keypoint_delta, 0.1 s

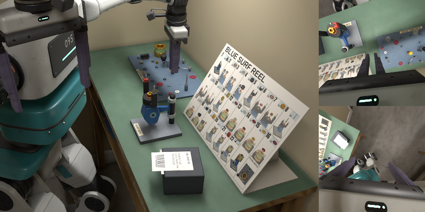R -199 352 560, 0 100 0, -78 0 -63, 128. L 59 587 1104, -1 100 0, -23 0 97, 18. Base. Camera 757, 1 56 83, 100 -1 0

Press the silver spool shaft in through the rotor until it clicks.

R500500500500501500500500500 L524520542490500498511501506 B500500500
